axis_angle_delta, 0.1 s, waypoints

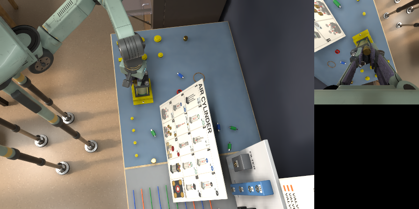R 460 -339 1004, 0 0 -100, -49 87 0, 19. Base. Camera 224 -694 1938, 24 23 -95, 74 -68 2

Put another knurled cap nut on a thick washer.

position: 0.0 0.1 -0.1; rotation: 0.01 -0.02 -1.00 0.9; gripper: 2.5
base: 0.0 0.0 0.0
